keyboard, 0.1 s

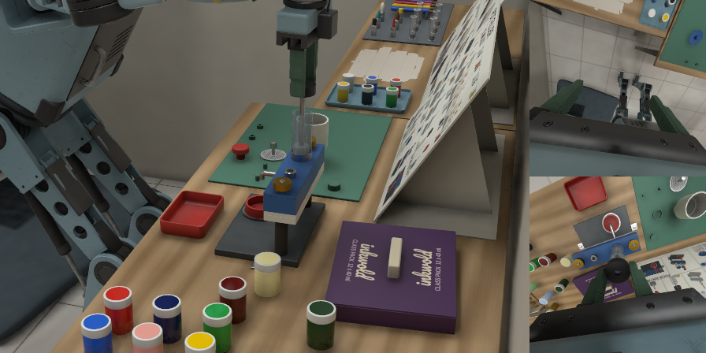R 60 462 1236, 0 100 0, 37 0 93, 38. L 19 346 1951, 0 100 0, -26 0 -96, 110. Camera 703, 0 45 89, 100 -1 0

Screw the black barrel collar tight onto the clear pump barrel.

R> f2 x10
